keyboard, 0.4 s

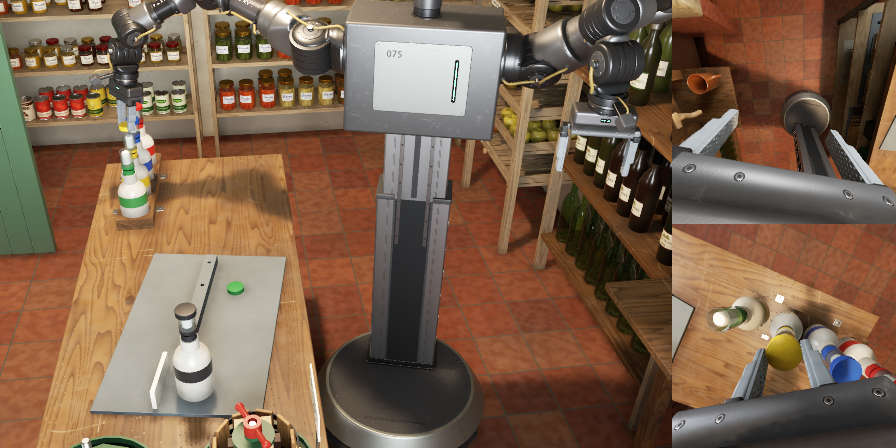R -588 923 1896, -11 99 -10, -68 0 73, 42. L 493 683 1230, 0 100 0, -99 0 15, 110. Base. Camera 1187, 0 55 83, 100 -1 0

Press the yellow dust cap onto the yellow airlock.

R> d1 f17 x12
